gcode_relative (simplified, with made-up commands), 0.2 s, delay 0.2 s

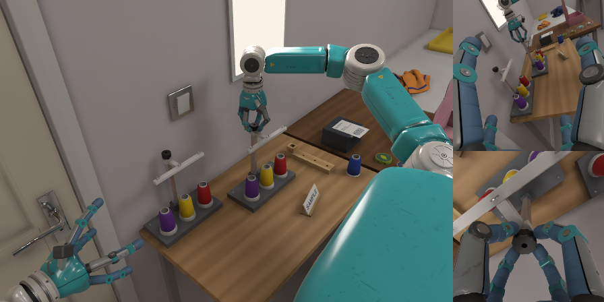R 555 -337 234, 2 0 -100, 100 7 2, 26, tips 0 -24 123, 17 0 122, 0 16 122, -24 0 123. L 462 245 325, 5 -99 -11, -94 -9 33, 126, tips 0 73 123, 73 0 123, 0 -73 123, -73 0 123. Base. Camera 5 450 821, 53 -62 -58, -79 -61 -5

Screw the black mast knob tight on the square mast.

T1 G91 G1 X0.3 Y0.2 Z0.0 A0.0 B0.0 C-1.7 S22.6
T1 M100 (thumb) 0.0 -2.9 0.2
T1 M100 (index) 0.6 0.0 0.7
T1 M100 (middle) 0.0 1.8 0.0
T1 M100 (ring) 1.0 0.0 0.1
